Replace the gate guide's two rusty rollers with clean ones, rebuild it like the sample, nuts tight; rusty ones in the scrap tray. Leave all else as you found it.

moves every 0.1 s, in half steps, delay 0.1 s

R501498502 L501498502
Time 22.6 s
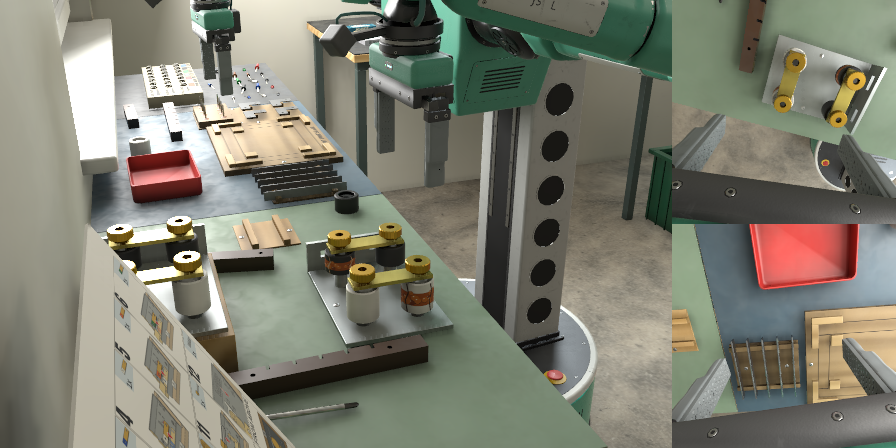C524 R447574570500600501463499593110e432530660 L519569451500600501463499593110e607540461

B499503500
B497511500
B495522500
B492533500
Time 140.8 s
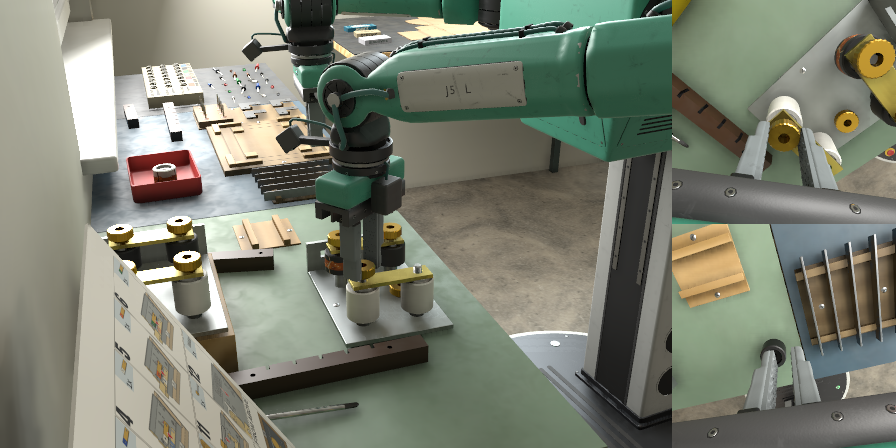C524 R489592542501600500482500598015e481542634 L505600447500600500570500572029e583527400

L500502500498618499500
L500502500498618499500e496506501
L500502500500618500500
L500502500500618500500e496508501
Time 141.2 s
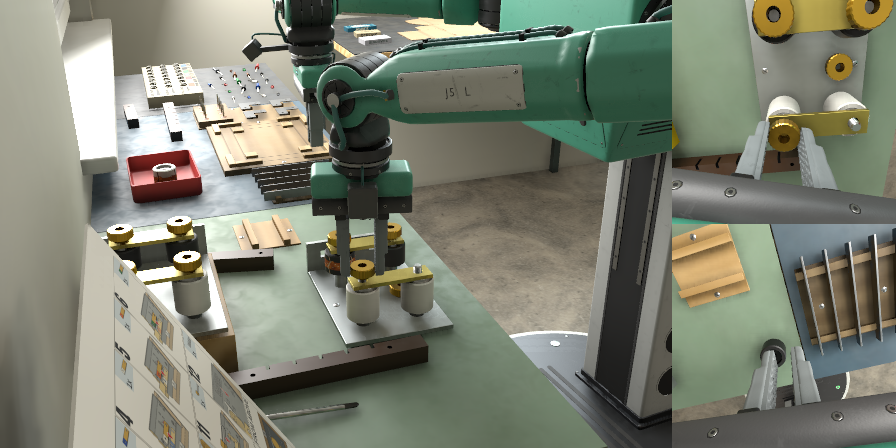C524 R489592542501600500482500598015e481542634 L505600447500600500600500491029e583529400

L500502500500618500500
L500502500500618500500e496508501
L500502500500620500500
L499502502498618499500e496504501
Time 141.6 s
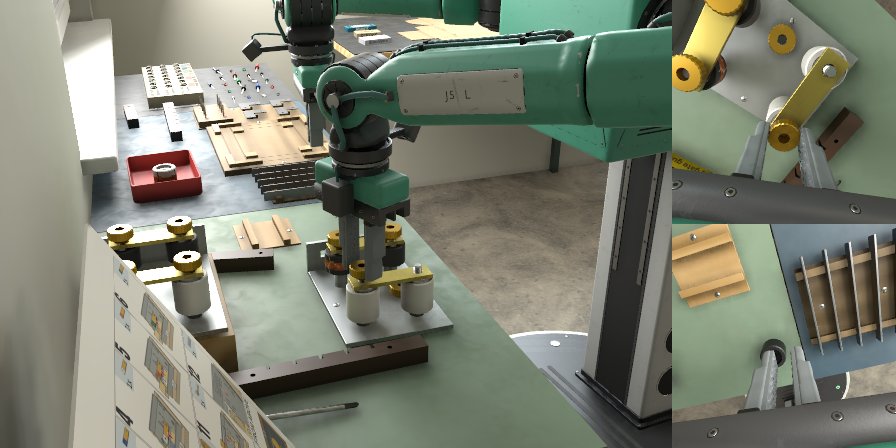C524 R489592542501600500482500598015e481542634 L505600447500600500556500417029e583530400

L499502502500620500500
L499500502500612500500
L499500502500570500500
L499500502500526500500
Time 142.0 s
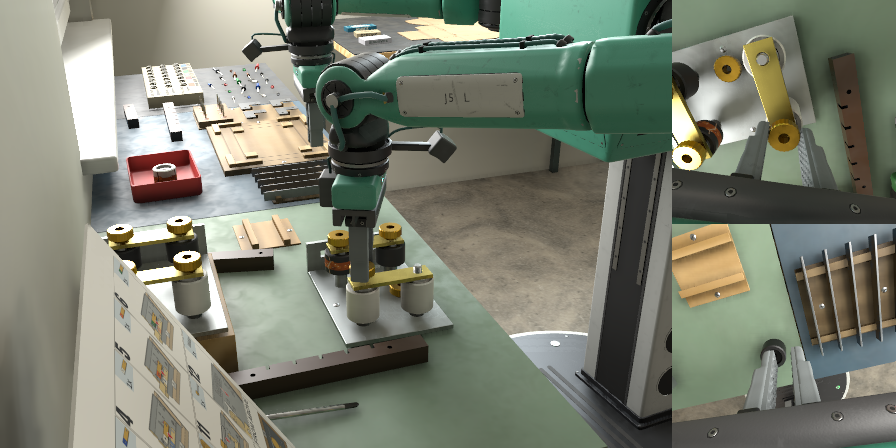C524 R489592542501600500482500598015e481542634 L505600447500600500477500403029e583532400

Le498494501
hold
hold
L502498501
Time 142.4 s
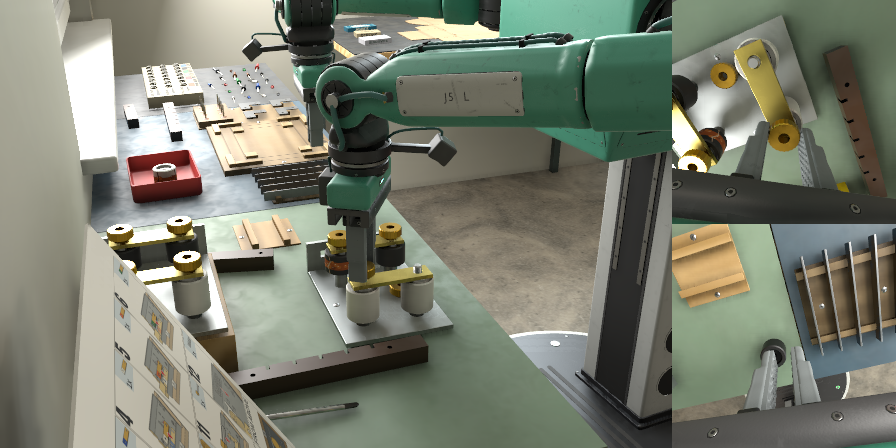C524 R489592542501600500482500598015e481542634 L505600447500600500472500404029e583531400

hold
hold
hold
L501500502499450502511
L502500501499400502500e495498503
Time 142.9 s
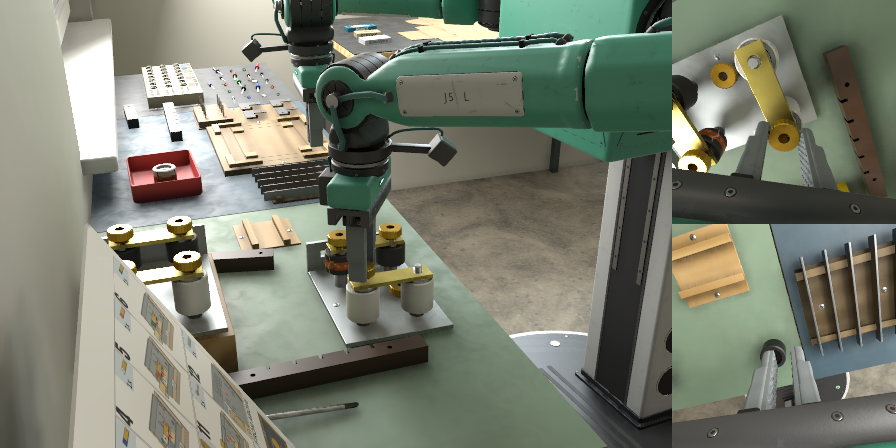C524 R489592542501600500482500598015e481542634 L505600447500600500472500404029e583531400

L502500501500384500500
L502498501500382500500e495496503
L501498502500382500500
L501498502500384500500e494490505
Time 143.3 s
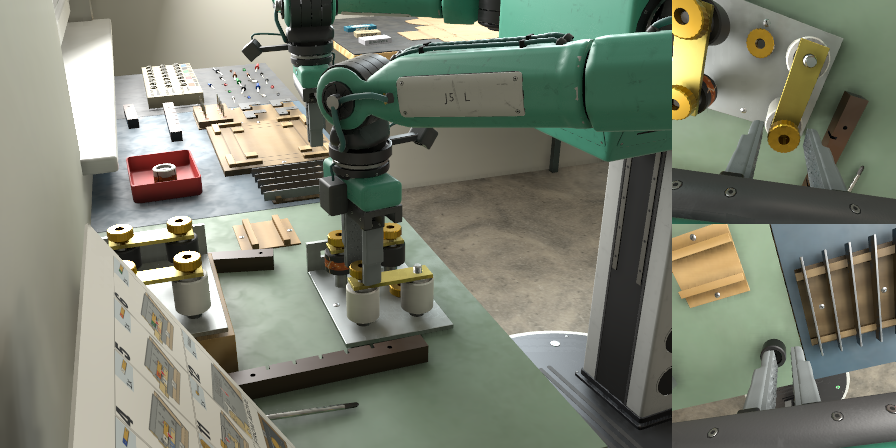C524 R489592542501600500482500598015e481542634 L505601447500600500551500414040e583531400

L502498501500382500500
L500498500500382500500
L502498501500384500500e495494503
L502498501500382500500
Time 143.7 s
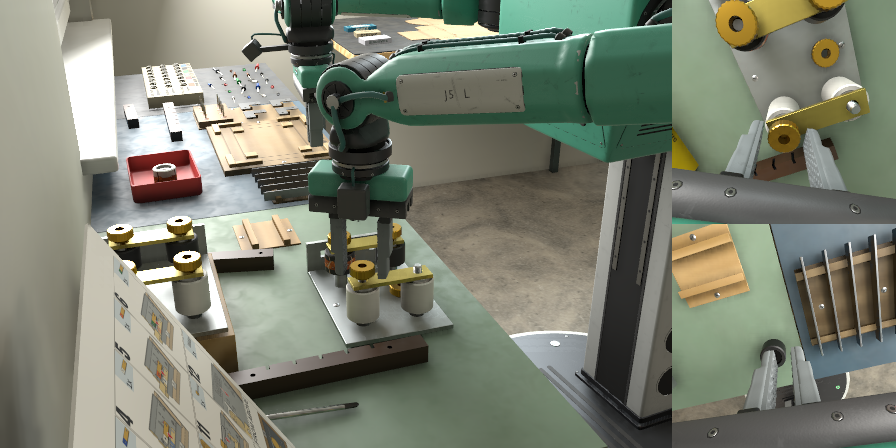C524 R489592542501600500482500598015e481542634 L505601447500600500599500485040e583530400

L501498502499382502500e494490505
L502500501500382500500
L502496501500384500500
L502498501500384500500e495496503
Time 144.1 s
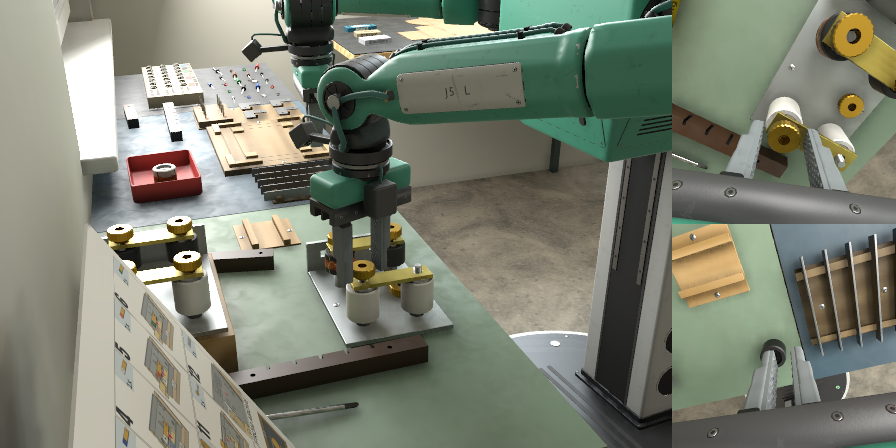C524 R489592542501600500482500598015e481542634 L505601447500600500573500568040e583528401

L501498502500382500500
L501498502500382500500e494490505
L502498501500382500500
L502498501499382502500e497490503
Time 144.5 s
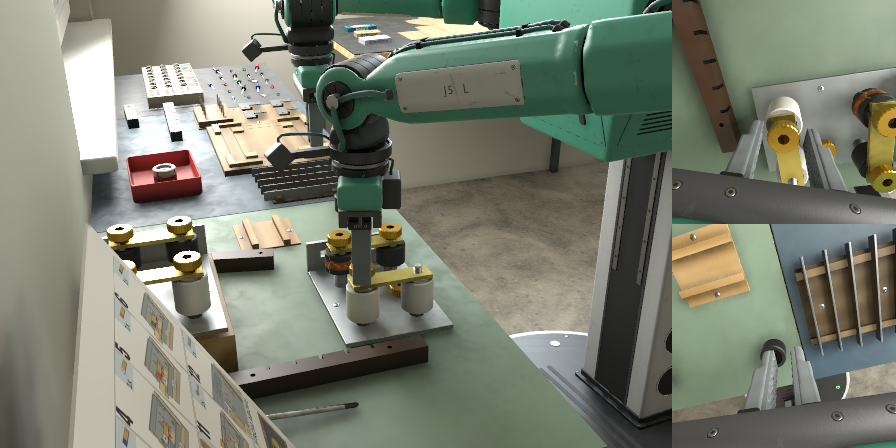C524 R489592542501600500482500598015e481542634 L505601447500600500494500600040e583526401

L502498501499384502500
L502498501500384500500e494492505
L500498500502382501500
L500498500499384502500e497490503
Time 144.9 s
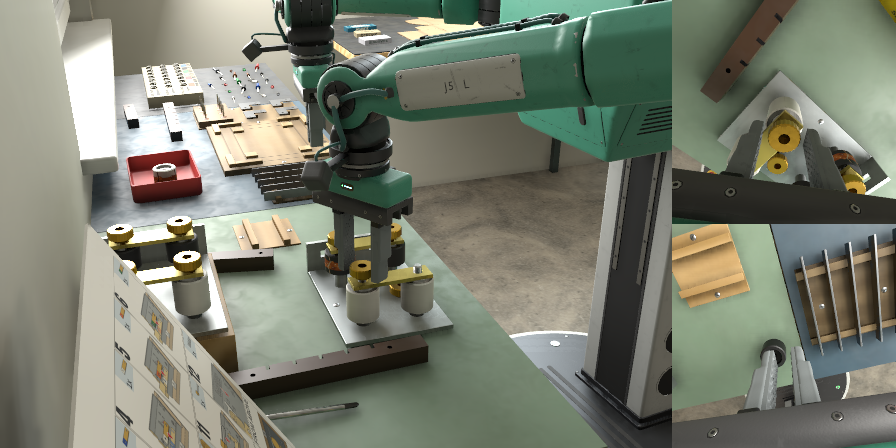C524 R489592542501600500482500598015e481542634 L505601447500600500418500557040e583524402

L502498501500384500500
L503498503500390500500e494490505
L501498502500432500500
L499496502499478502500
